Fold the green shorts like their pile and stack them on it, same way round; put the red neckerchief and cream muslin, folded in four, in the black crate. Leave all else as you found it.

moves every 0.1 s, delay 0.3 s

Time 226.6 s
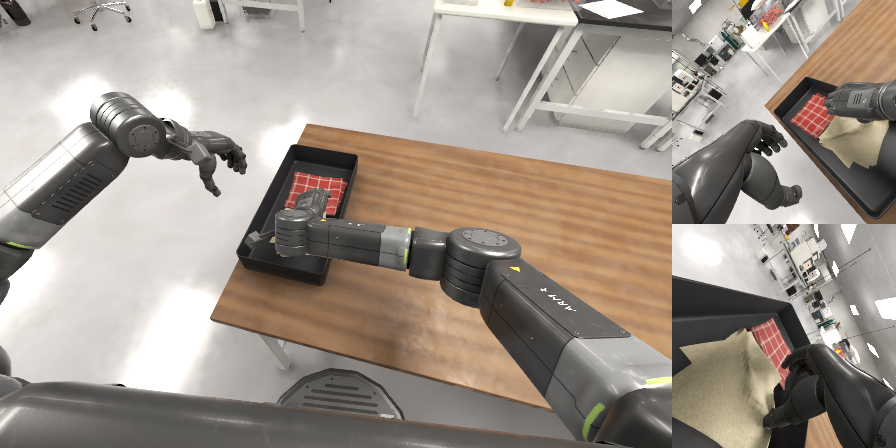C554 R491649356531592525484479597071t515504626i521589625m504593625r488592622l472596606e554595295 L444613355500600500453500412059t515491624i521416625m504416625r488415622l473413609e383583276 E506554

R496490496495500505500t500511500i500495500m500488500r500489500l500488500
R494491494494499506500t500510500i500496500m500495500r500495500l501496500
R493492492493499507500t500502500i500499500r500497500l501497500
R492493491492499508500t500509499i500493499m500497499e502493505
R491495490492500508500t500502500i500499500m500498500e502489507
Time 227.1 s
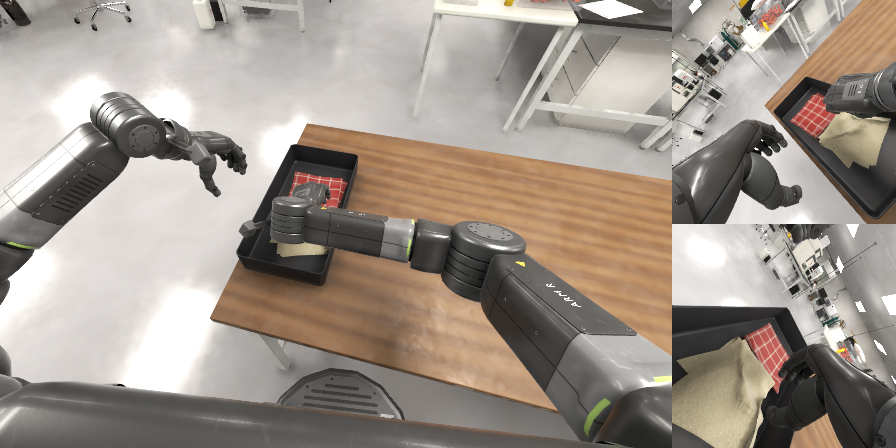C554 R488642355526594520485484597039t515516624i521571625m504571626r488572622l472574609e555593296 L444613355500600500453500412059t515491624i521416625m504416625r488415622l473413609e383583276 E506554

R492496491493500507500t500503500i500499500m500499500e501491506
R492498490493500507500t501515497i500494499m500496499e500496503
R491498490493500506500t500502500i500502500m501500500e499496502
R490499488494500505500m500501500e498494503
R490501488495500505500e496497501
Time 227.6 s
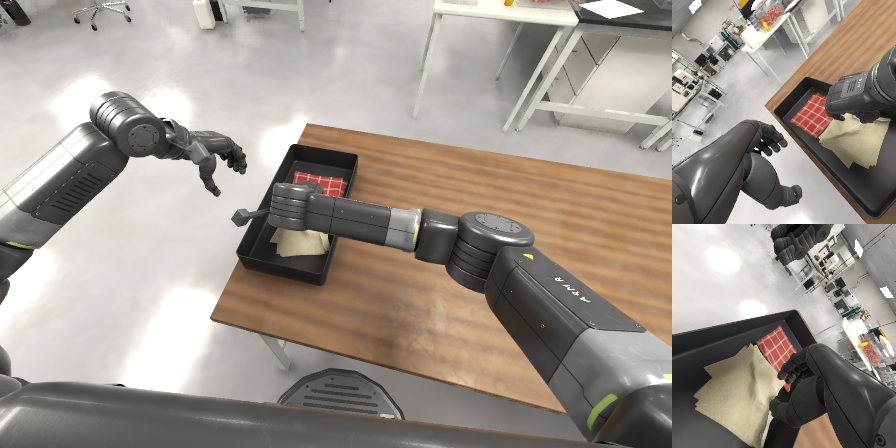C554 R484640351515598509485494599031t515522624i521568625m504569625r488570622l473572609e556590298 L444612355500600500453500412059t515491624i521416625m504416625r488415622l473413609e383583276 E506554

R489503486495500504500e496501499
R489503486496500504500
R490504486496500503500
R491504488496500503500
R494503490497500503500
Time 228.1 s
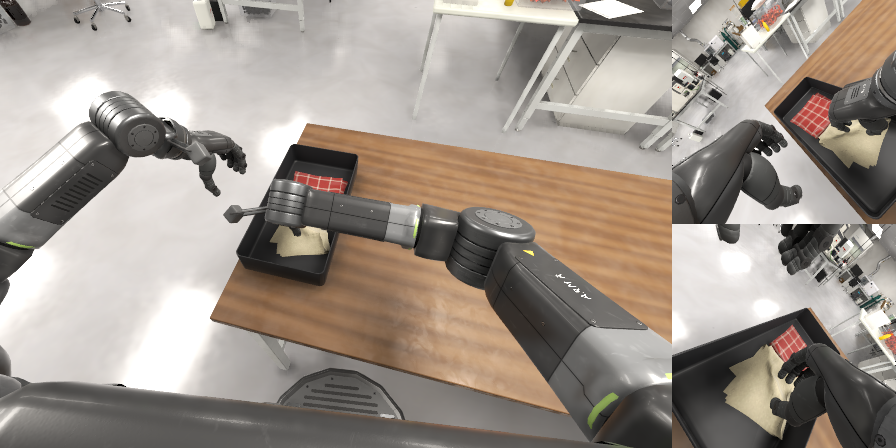C554 R478641344506600498486503599029t515525624i521569625m504570625r488570622l473572609e555589298 L444612355500600500453500412059t515491624i521416625m504416625r488415622l473413609e383583276 E506554

R496502493
hold
hold
R501499499
hold
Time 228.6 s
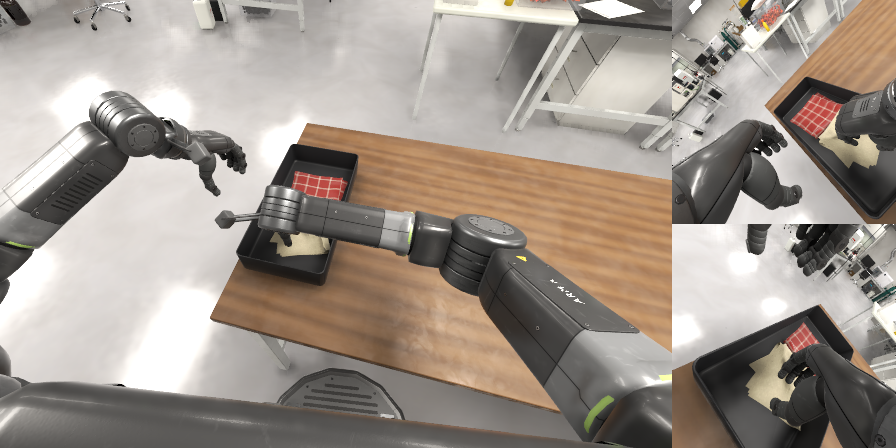C554 R474643340501600493485507599030t515525624i521569625m504570625r488570622l473572609e554591297 L444612355500600500453500412059t515491624i521416625m504416625r488415622l473413609e384583276 E506554

hold
R500500498t500501500r500497500l500497500
R500503498501500501500t501510498i500495499m500498499
R500506498503501501500t500502500i500498500m500498500l500499500
R501507498504501501500t500507499i500497500l500499500
R500509497505501500500t501517495i500491498m500495499
R500511497505501500500t500499500i500499500m500500501
R499512497505501501500t499492502m500500501
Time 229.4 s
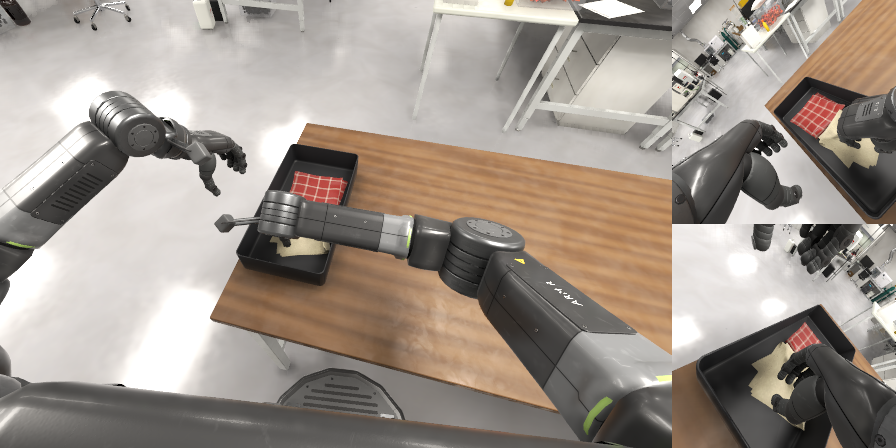C554 R473645339501600495486505599022t516530623i521566625m504568625r488567622l473570609e554592296 L444612355500600500453500412059t515491624i521416625m504416625r488415622l473413609e384583276 E506554

R499511497505501501500t499488503i500505501
R500511497505501501500
R500509497505501501500
R500507498
R500504498502501501500
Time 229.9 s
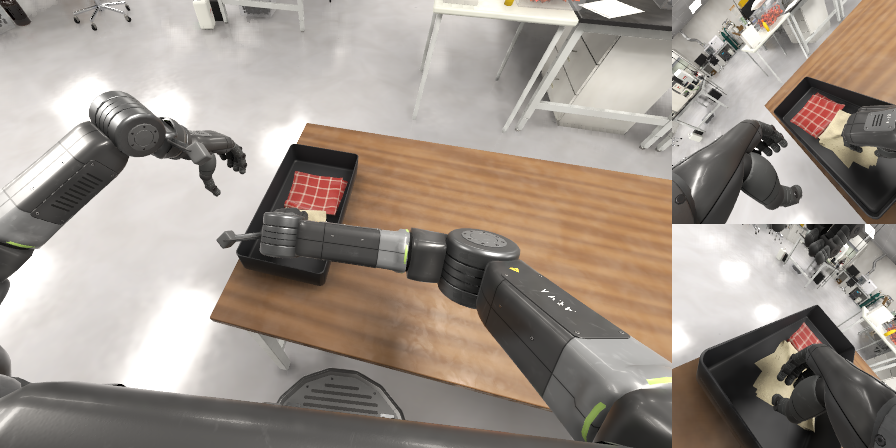C554 R473651339500600504487496599023t515528624i521566625m504567626r488567622l473569610e554597294 L444612355500600500453500412059t515491624i521416625m504416625r488415622l473413609e384583276 E506554

R500502498
R501500498501500500500
R501499499
hold
hold
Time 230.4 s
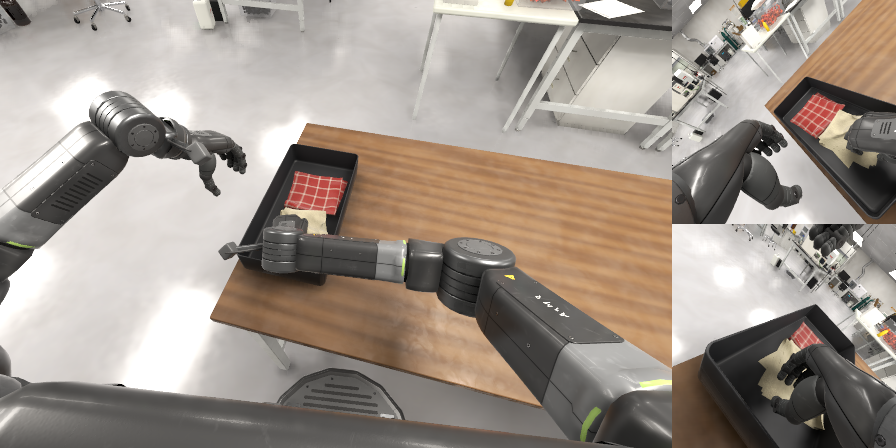C554 R472654338499600508489492599024t515527624i521566625m504567626r488567622l473569610e553599292 L444612355500600500453500412059t515491624i521416625m504416625r488415622l473413609e384583276 E506554

hold
R501499499
R501502499
R501506499
R501508499
R501507499
R501506499
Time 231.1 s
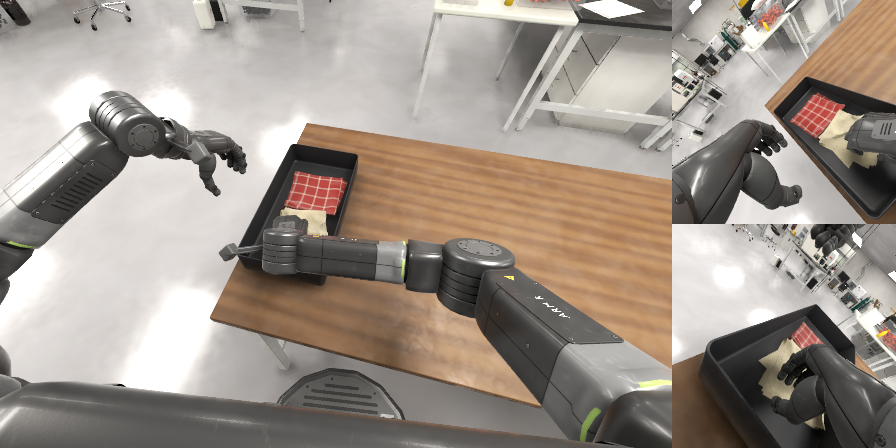C554 R472655338499600508489492599024t515527624i521566625m504567626r488567622l473569610e553599292 L444612355500600500453500412059t515491624i521416625m504416625r488415622l473413609e384583276 E506554

R501505499
R501504499
R501503499
R501502500
Rt501499501
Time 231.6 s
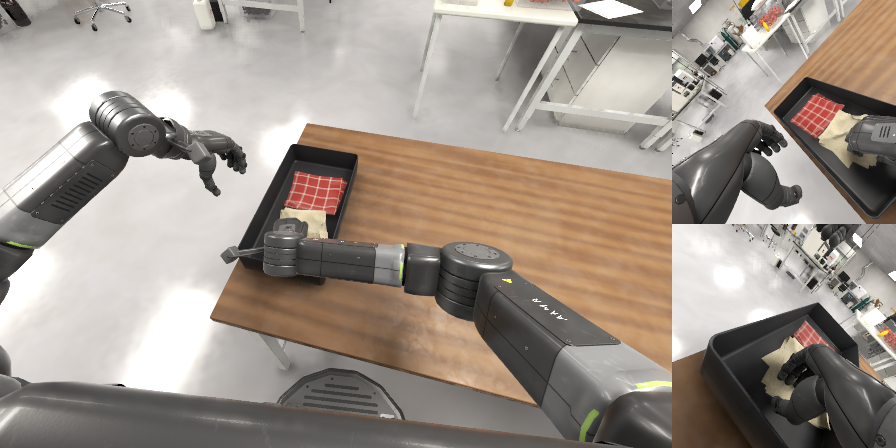C554 R472657339499600508489492599023t514528624i521566625m504567626r488567622l473569610e553600292 L444612355500600500453500412059t515491624i521416625m504416625r488415622l473413609e383583277 E506554

hold
R502501499t502500501
hold
R501502499t502499500
R501502499
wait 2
